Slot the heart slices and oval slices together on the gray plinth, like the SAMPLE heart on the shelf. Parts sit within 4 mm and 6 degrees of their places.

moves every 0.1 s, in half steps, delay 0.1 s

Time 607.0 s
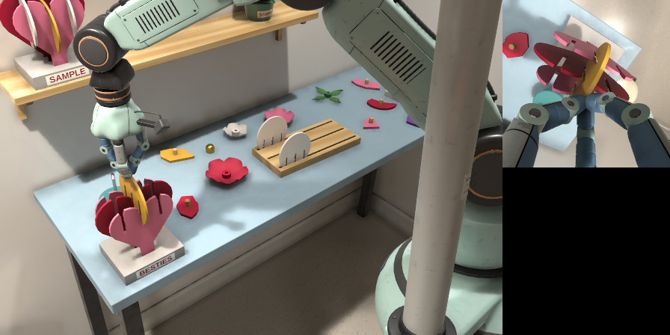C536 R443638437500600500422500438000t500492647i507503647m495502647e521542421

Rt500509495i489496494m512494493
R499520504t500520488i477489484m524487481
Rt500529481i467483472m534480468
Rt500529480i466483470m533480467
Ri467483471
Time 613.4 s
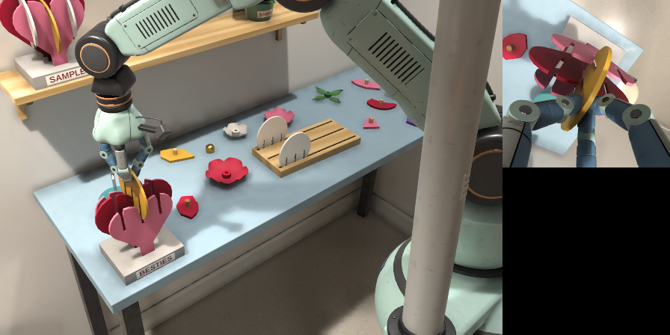C536 R443641438500600500422500438000t500488645i505503645m495503645e520542421

R500520500
R502522501
R503518499
hold
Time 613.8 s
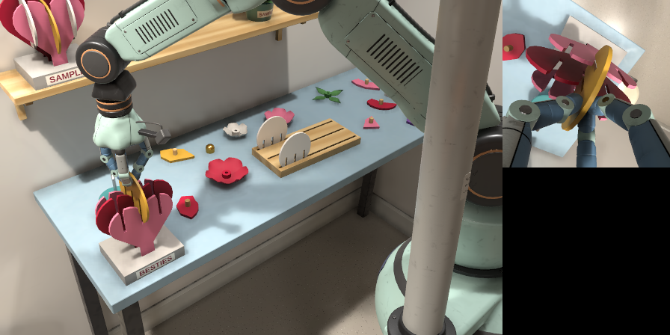C536 R443643437500600500422500438000t500488645i505503645m495503645e519543421

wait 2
R500504500t500510495i488493492m512493492
R500498500t500499500i499500500m501500500
R500496500t500498500i502501500m498501500
R500494500t500496500i503502500m497502500
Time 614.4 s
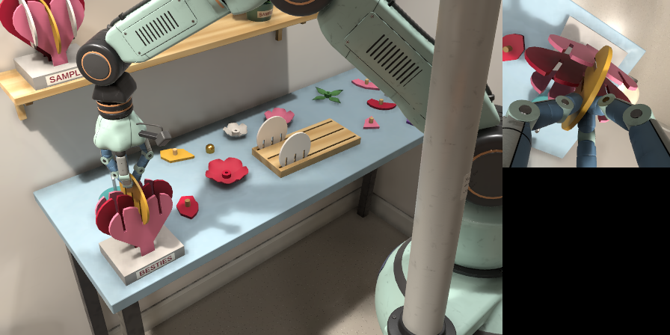C536 R443644437500600500422500438002t500487646i505504646m494504645e519543421

R502484501
R502474501
R502474501t500502500
R503478502
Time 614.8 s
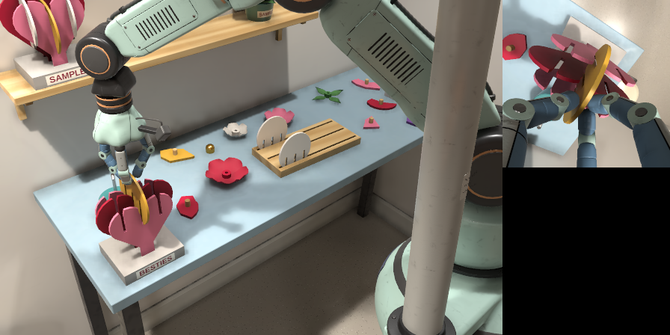C536 R443640438500600500422500438009t500483646i508506646m491506645e520542421

Rt500501500i505502500m496502500
Rt500499501i506502501m495502501
R500500500t500498501i505502501
Ri503501501m497501501
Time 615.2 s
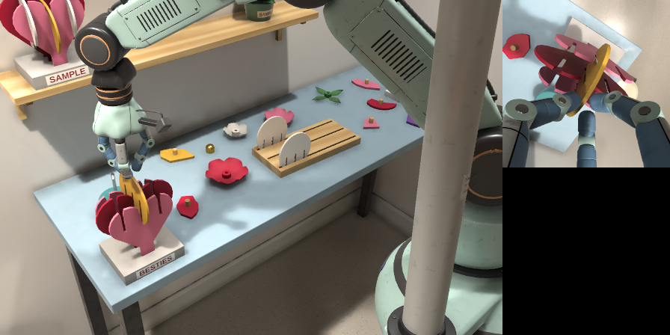C536 R443638438500600500422500438010t500485646i510507646m489507645e521541421

Rt500505500i497498500m503498501
Rt500505500
Rt500505500i496498500m504498500
Rt500505500i496498500m505497500
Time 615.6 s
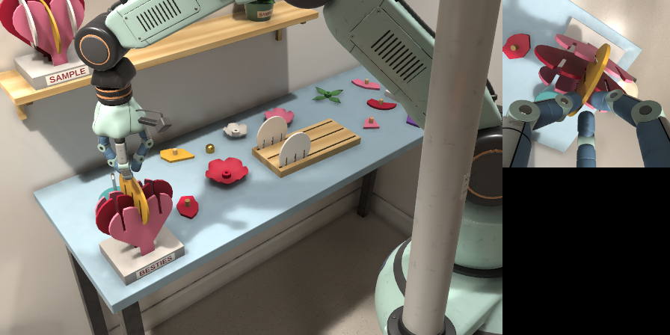C536 R443638438500600500422500438012t500486647i512507647m488507647e521541421

Rt500505500i496498500m505497500
Rt500505500i496497500m505497500
R500502500t500504500i496497500m504497500
R500512500t500502499i498499499m503498498
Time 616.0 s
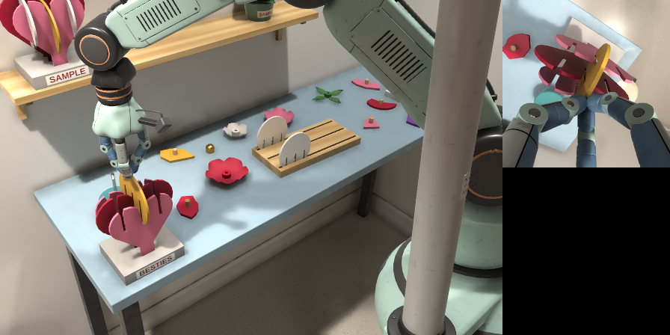C536 R443638438500600500422500438001t500492647i508505647m493504648e521541421

R498522499t500506497i494497497m507496496
R498526499i494496496m507495496
R498528499t500514492i482489488m519488487
R498522499t500523485i471482476m530481475
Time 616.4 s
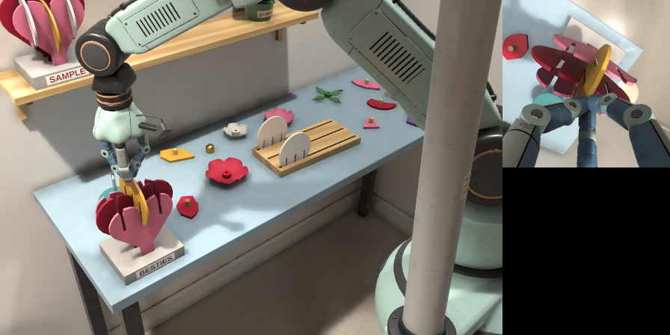C536 R443640438500600500422500438000t500495646i507505647m494505648e520542421

Rt500527480i467480468m535478466
Rt500526481
hold
R500508500
R500520500
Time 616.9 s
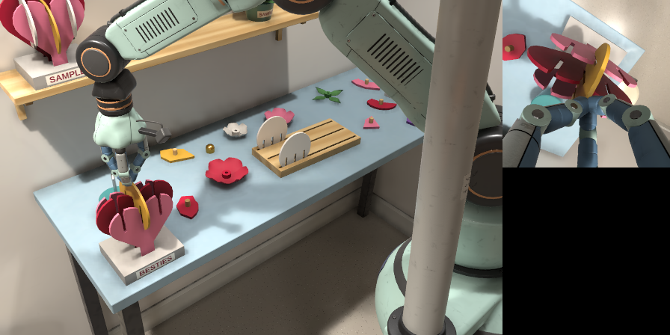C536 R443643438500600500422500438000t500496645i505505646m495505647e520543421

R500534500
R500542500
R501540498
R501528498
